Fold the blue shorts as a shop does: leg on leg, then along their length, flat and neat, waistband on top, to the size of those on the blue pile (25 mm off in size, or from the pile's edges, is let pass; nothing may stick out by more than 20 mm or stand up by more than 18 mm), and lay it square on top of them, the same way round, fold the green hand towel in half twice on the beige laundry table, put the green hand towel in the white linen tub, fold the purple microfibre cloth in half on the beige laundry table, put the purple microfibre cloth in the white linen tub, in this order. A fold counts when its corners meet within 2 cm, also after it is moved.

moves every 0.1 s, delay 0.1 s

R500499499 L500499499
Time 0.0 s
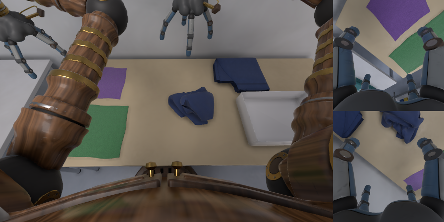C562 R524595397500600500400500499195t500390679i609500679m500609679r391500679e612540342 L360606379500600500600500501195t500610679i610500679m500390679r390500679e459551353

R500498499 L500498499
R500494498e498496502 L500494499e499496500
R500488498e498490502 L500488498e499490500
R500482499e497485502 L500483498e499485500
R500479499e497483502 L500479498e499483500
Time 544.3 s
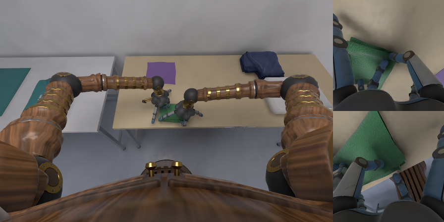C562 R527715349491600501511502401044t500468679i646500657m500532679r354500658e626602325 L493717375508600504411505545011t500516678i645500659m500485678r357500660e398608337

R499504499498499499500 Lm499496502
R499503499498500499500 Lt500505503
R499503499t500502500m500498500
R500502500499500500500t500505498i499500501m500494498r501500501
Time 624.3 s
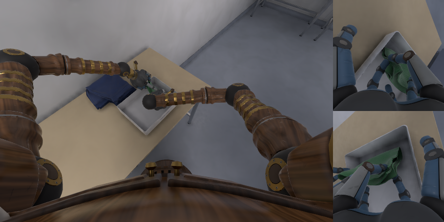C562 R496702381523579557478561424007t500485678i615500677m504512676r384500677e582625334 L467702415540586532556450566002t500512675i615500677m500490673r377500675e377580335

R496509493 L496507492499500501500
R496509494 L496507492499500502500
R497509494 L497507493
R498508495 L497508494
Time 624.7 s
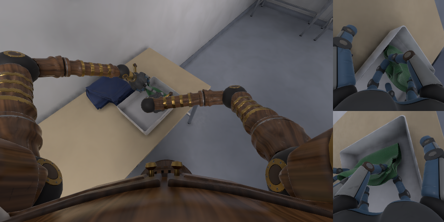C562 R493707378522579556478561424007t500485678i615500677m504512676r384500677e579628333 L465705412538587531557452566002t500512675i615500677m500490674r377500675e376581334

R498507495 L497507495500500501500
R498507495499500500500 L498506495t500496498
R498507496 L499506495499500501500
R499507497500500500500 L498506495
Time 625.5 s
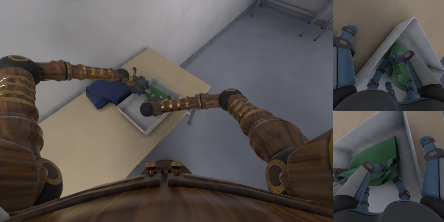C562 R491714376523580556478560423007t500486678i615500677m504512676r384500677e576631331 L463712410537588529559454566002t500512675i615500677m500490674r377500675e376585333

hold
L501499499
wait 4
R500500498
R499500497 L500500498
R499499496
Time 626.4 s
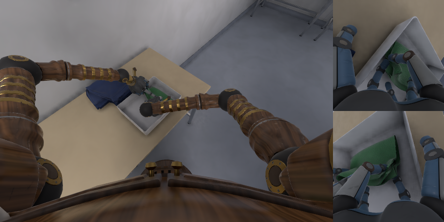C562 R491714375523580556478560423007t500486678i615500677m504512676r384500677e575631331 L462712409537588529559454566002t500512675i615500677m500490674r377500675e376585333

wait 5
Rm496489494
Rt500508496
Ri501500500
R500499499t500505497i508500496m496493496r492500497
Rt500499500i517500491m496501500r483500491
Rt500493501i522500486m496508502r476500485
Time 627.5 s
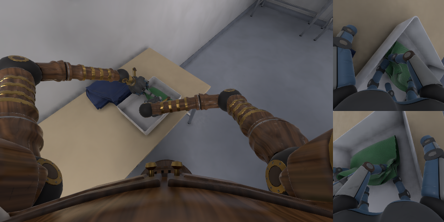C562 R490714375523580556478560423007t500486678i617500676m504513677r382500676e575631331 L462712409537588529559454566002t500512675i615500677m500490674r377500675e376585333

Rt500493501i520500486m496509502r480500486
R501498500t500494501i514500489m498508502r486500489
Rt500497500i508500493
R500499499t500497500i504500497m500503500
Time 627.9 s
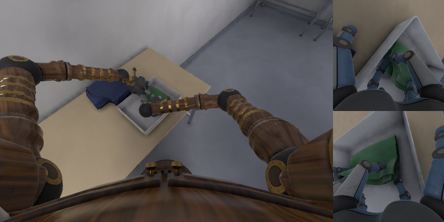C562 R490714375523580556478560423024t500478679i642500661m500522679r357500660e575631331 L462712409537588529559454566002t500512675i615500677m500490674r377500675e376585333

R500499498
R499498498t500496500m500504500
R498497497t500498500m500503500
R497497495t500496500m500505500
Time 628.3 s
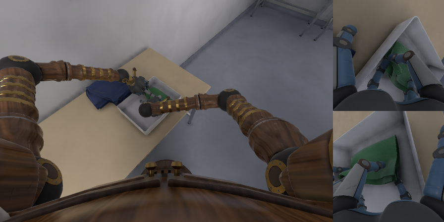C562 R490713375523580556478560423031t500474679i646500658m500525679r354500658e574631331 L462712409537588529559454566002t500512675i615500677m500490674r377500675e376585333

R496497494t500498500m500502500
R494497493t500496500m500504500
R492497491m500502500
R491496490t500497500m500503500
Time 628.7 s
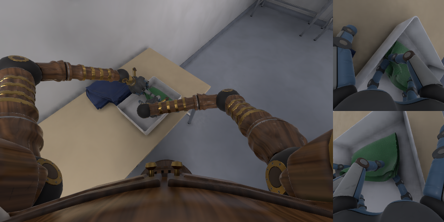C562 R487712373523580556478560423039t500471679i646500658m500529679r354500657e572632331 L462712409537588529559454566002t500512675i615500677m500490674r377500675e376585333

R491494489t500498500
R491490488
R490486488
R491481489
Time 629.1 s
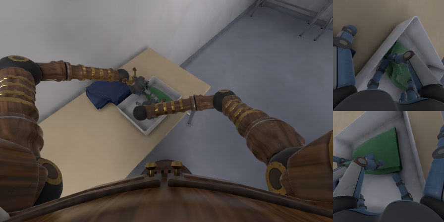C562 R483710368523580556478560423045t500468679i646500658m500532679r354500657e569632331 L462712409537588529559454566002t500512675i615500677m500490674r377500675e376585333

R491477490
R493474492
R495475494
R497484496
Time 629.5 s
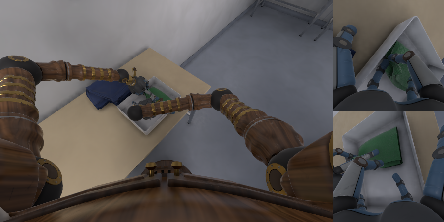C562 R479700364523580556478560423045t500467679i646500658m500532679r354500657e566631333 L462712409537588529559454566002t500512675i615500677m500490674r377500675e376585333

R500494498
hold
hold
hold
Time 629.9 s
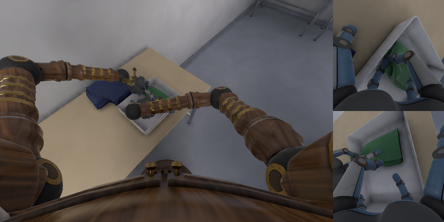C562 R478696364523580556478560423045t500467679i646500658m500532679r354500657e565630334 L462712409537588529559454566002t500512675i615500677m500490674r377500675e376585333

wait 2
R501498498 L501499498t500491495i503500499m500513492r492500495
R501496497 Lt500488493i504500499m500517489r494500497
R501495497499500500500 L501499498t500492495i510500495m500511493r487500491
R501494497 L501499498499500501500t500503501i520500489m500498501r485500489
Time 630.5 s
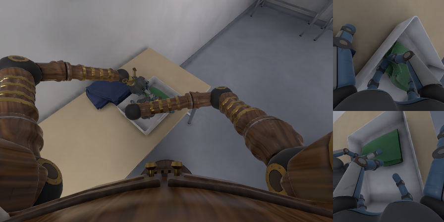C562 R478695363523580556478560423045t500467679i646500658m500532679r354500657e565630334 L462712409537588529559454566001t500511675i619500676m500491674r373500672e376585333

R501493496499500500500 Lt500510504i521500487m500489505r489500491
R501492495499500501500 L501499499499500501500t500510504i517500488m500488506r491500493
R501491494499500501500 L501499499499500501500t500511502i507500494m500486504r493500494
R502490494498500500500 L502498499499500501500t500503500i505500496m500495501
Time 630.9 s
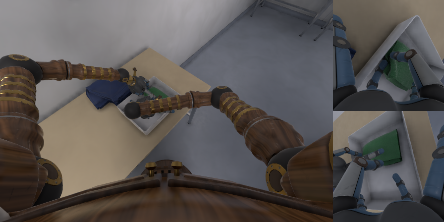C562 R478692362522581554478558422045t500467679i646500658m500532679r354500657e565629334 L462712409536589528559456567021t500521679i641500662m500481679r358500661e376584334

R502490494498500500500 L502498499498500502500t500505500i504500496m500493500
R501489494498500501500 L501498499498500502500t500502500m500497500
R501489494 L501498499499500502500t500506500m500493500r499500499e507497506
R501489494498501500500 L501498499499500502500t500502500m500498500
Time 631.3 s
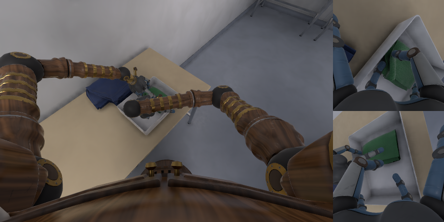C562 R478688359521583552477556420045t500467679i646500658m500532679r354500657e566629334 L462712409534591525560459568033t500526679i645500658m500474679r355500658e378583335

R501488493498501501500e500495504 L502498499498500502500t500507500m500493500
R501488494498500501500e501490507 Lt500503500m500497500
R502489494498500500500e500488508 L501499499499500502500t500507500m500493500
R502489494498500500500e499488508 L501499498498500502500t500502500m500497500
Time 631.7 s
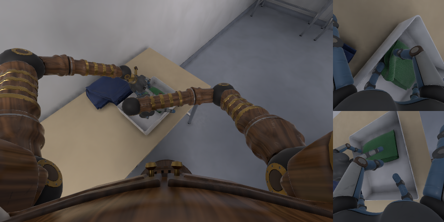C562 R478683357521584549476553419045t500467679i646500658m500532679r354500657e566626336 L462711409531592524561461569045t500532679i646500658m500468679r354500657e380581337

R501489494498500501500e500489508 Lt500507500m500493500
R501490494498500501500e500489508 L501499499498500501500t500502500m500497500
R501491495e499488507 L501499499498501502500t500507500m500493500
R501492495498500500500e499488507 L502499500499501502500t500502500m500497500
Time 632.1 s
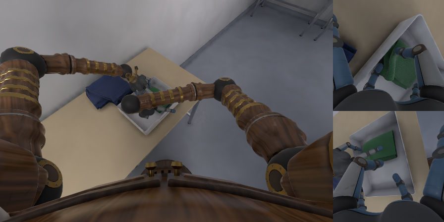C562 R478678354520586547476551417045t500467679i646500658m500532679r354500657e566621339 L462711409529593521562465570056t500538679i646500658m500462679r354500657e381580338

R501492495e499488507 L502499499499500502500t500507500m500493500
R501493496e499489507 L501499499498500502500t500502500m500497500
R501495497499501500500e500488507 L500498499t500507500m500493500
R501496498e500490506 L500496498t500502500m500497500
